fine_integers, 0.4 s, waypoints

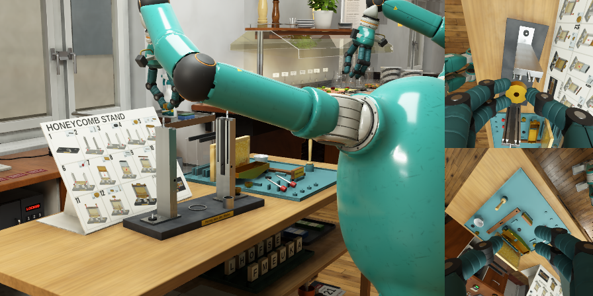R 428 -320 366, 26 15 -95, -90 40 -18, 38, tips 0 -28 145, 12 27 147, -12 27 147. L 410 419 321, 3 -16 -99, 97 24 -1, 16, tips 0 16 145, 12 -18 146, -12 -16 146. Base. Camera -744 1210 480, 75 -63 -19, -64 -77 0
42817,-32012,36634,-15653,23599,-284,3836,0,-2825,14528,1151,2704,14672,-1152,2737,14677,40953,41910,32095,18567,23664,-1632,1553,0,1577,14490,1151,-1759,14603,-1152,-1613,14621,0,0,0

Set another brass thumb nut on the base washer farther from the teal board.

42803,-31999,36611,-15658,23610,-284,3844,0,-2786,14525,1152,2660,14664,-1152,2771,14677,41847,46287,24648,19315,23190,-1522,62,0,-26,13791,1152,-457,14105,-1151,-311,14122,2,-7,0
